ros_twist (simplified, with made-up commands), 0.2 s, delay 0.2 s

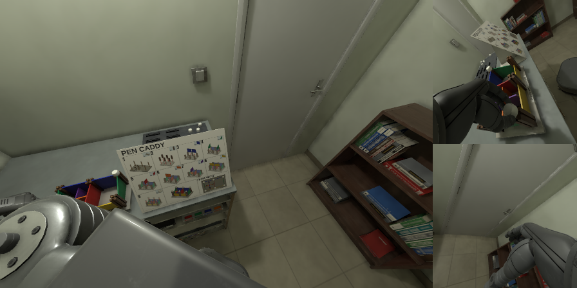R 525 -264 568, 0 0 -100, 100 0 0, 81, tips 13 -10 103, 18 89 104, 3 90 105, -11 90 102, -24 88 86. L 21 663 137, 0 0 -100, -89 46 0, 17, tips 13 -23 104, 20 -54 105, 5 -52 105, -8 -36 47, -18 -35 43. Base. Head 23 49. Camera 123 32 680, 61 26 -75, 39 -92 0

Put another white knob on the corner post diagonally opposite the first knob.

right_twist: {linear: {x: 0.000, y: 0.000, z: 0.000}, angular: {x: 0.00, y: 0.00, z: 0.00}}
right_gripper: {position: 0.081}
right_thumb: {thumb_x: 0.000, thumb_y: 0.000, thumb_z: 0.000}
right_index: {index_x: 0.000, index_y: 0.000, index_z: 0.000}
right_middle: {middle_x: 0.000, middle_y: 0.000, middle_z: 0.000}
right_ring: {ring_x: 0.000, ring_y: 0.000, ring_z: 0.000}
right_little: {little_x: 0.000, little_y: 0.000, little_z: 0.000}
left_twist: {linear: {x: 0.002, y: 0.002, z: -0.020}, angular: {x: -0.03, y: -0.03, z: -0.01}}
left_gripper: {position: 0.002}
left_thumb: {thumb_x: 0.000, thumb_y: 0.000, thumb_z: 0.000}
left_index: {index_x: 0.000, index_y: 0.000, index_z: 0.000}
left_middle: {middle_x: 0.000, middle_y: 0.000, middle_z: 0.000}
left_ring: {ring_x: 0.000, ring_y: 0.000, ring_z: 0.000}
left_little: {little_x: 0.000, little_y: 0.000, little_z: 0.000}
cmd_vel: {linear: {x: 0.000, y: 0.000}, angular: {z: 0.00}}
head: {pan: 0.00, tilt: 0.00}
